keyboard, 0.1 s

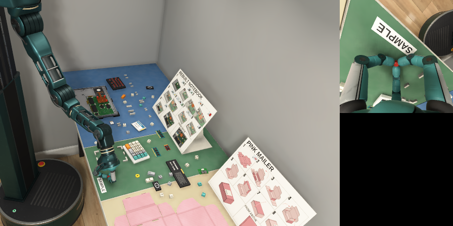R -132 1141 935, 0 100 0, -54 0 84, 10, tips 0 -14 136, 11 6 136, -11 7 136. Base. Camera 1139, 8 61 79, 99 -14 0

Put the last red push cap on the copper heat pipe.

> x10 thumb 0 1 -1 index -1 -1 -2 middle 1 -1 -2
